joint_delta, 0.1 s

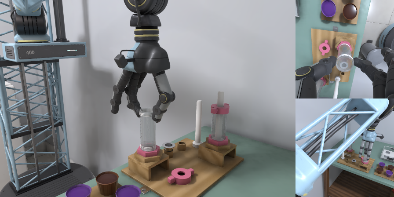R joints 20 63 36 65 -36 62 -167, 912 -28 978, -1 0 -100, -100 -8 1, 35, tips 0 -30 175, 30 94 176, 0 28 177, -30 94 176. Torso joints 609. Camera 1332 -429 1164, -70 67 -25, 70 72 -1

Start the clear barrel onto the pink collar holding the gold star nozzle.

R499503499500499496501485t500519493i500500500m500472489r500500500
